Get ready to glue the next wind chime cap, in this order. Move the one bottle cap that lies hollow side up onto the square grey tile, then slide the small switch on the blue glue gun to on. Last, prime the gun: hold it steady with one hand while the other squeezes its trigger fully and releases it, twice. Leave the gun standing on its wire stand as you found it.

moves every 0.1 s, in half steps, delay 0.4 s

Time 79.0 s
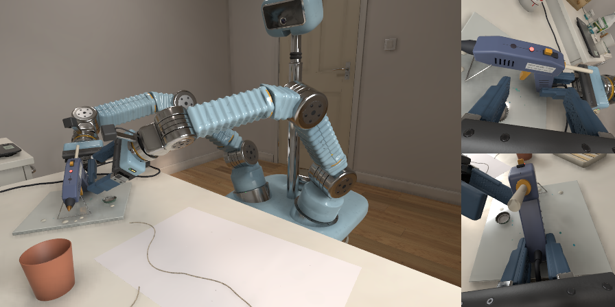C517 R402566412527556421405500468025e448529510 L415556403413546517485441580079e539523428

hold
hold
hold
hold
hold
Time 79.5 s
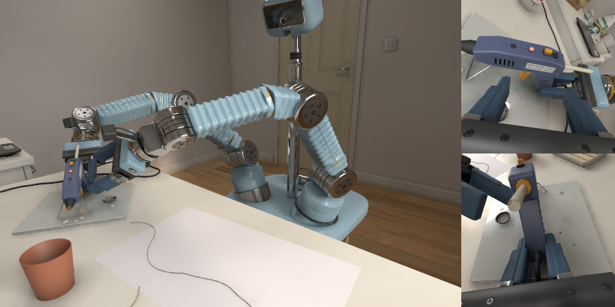C517 R402566412527556421405500468025e448529510 L415556403413546517485441580079e539523428

hold
hold
hold
hold
hold
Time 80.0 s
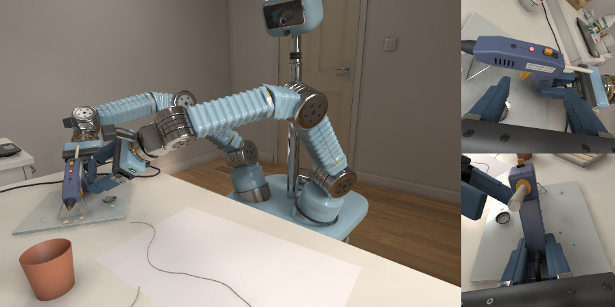C517 R402566412527556421405500468025e448529510 L415556403413546517485441580079e539523428

hold
hold
hold
hold
hold
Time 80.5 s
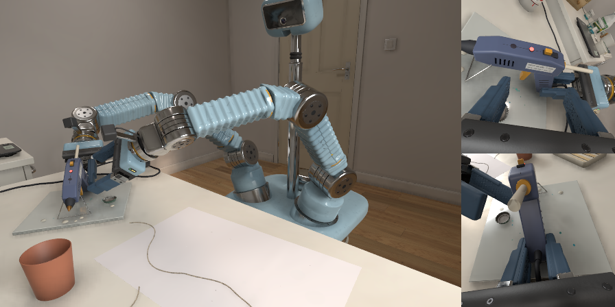C517 R402566412527556421405500468025e448529510 L415556403413546517485441580079e539523428

hold
hold
hold
hold
hold
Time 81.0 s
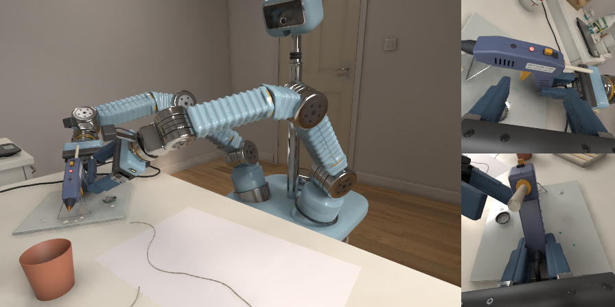C517 R402566412527556421405500468025e448529510 L415556403413546517485441580079e539523428

hold
hold
hold
hold
hold
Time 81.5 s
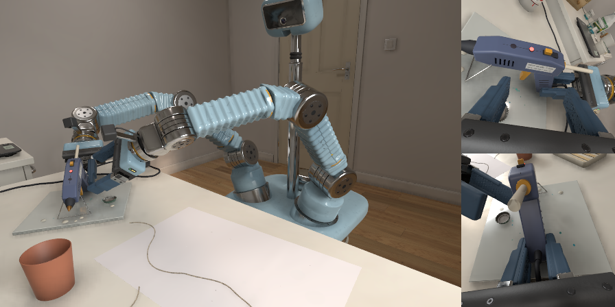C517 R402566412527556421405500468025e448529510 L415556403413546517485441580079e539523428

hold
hold
hold
hold
hold
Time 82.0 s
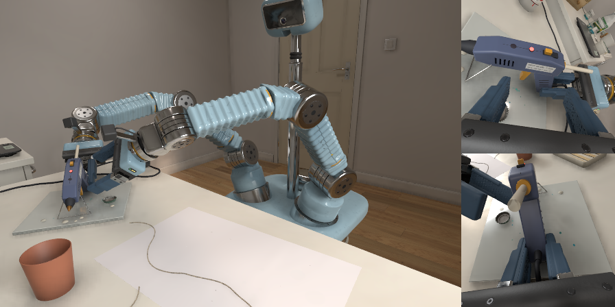C517 R402566412527556421405500468025e448529510 L415556403413546517485441580079e539523428

hold
hold
hold
hold
hold
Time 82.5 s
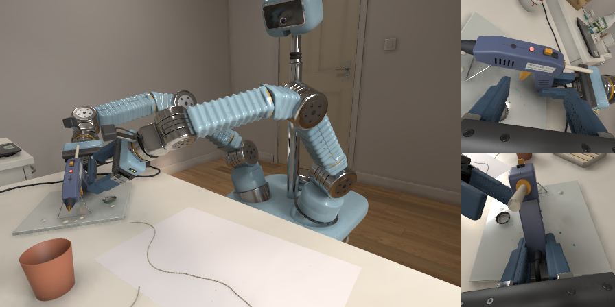C517 R402566412527556421405500468025e448529510 L415556403413546517485441580079e539523428

hold
hold
hold
hold
hold
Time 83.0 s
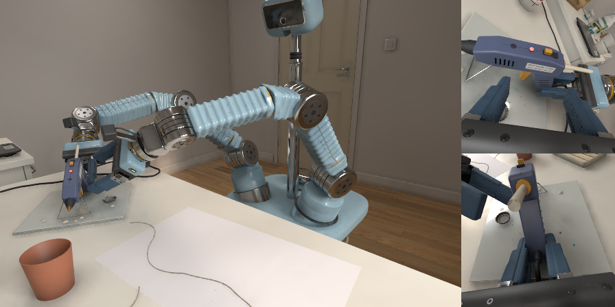C517 R402566412527556421405500468025e448529510 L415556403413546517485441580079e539523428

hold
hold
hold
hold
hold
